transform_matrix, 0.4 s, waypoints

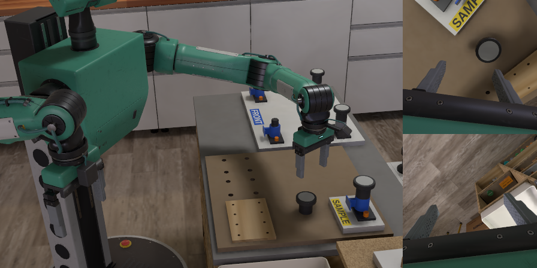R 424 -512 330, 0 0 -100, 0 100 0, 110. L 694 103 134, 0 0 -100, -45 -89 0, 78. Base. Camera 1037 -1128 942, -42 77 -48, 89 46 -5
right matrix: -1.000 0.000 -0.002 0.424 0.000 1.000 0.002 -0.512 0.002 0.002 -1.000 0.330; gripper: 0.110
left matrix: 0.894 -0.449 -0.005 0.694 -0.449 -0.894 -0.001 0.103 -0.004 0.003 -1.000 0.134; gripper: 0.078
base: 0.000 0.000 0.000

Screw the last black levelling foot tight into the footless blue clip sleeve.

right matrix: -1.000 0.000 -0.001 0.424 0.000 1.000 0.001 -0.512 0.001 0.001 -1.000 0.330
left matrix: 0.973 -0.229 -0.003 0.696 -0.229 -0.973 -0.001 0.062 -0.003 0.002 -1.000 0.101
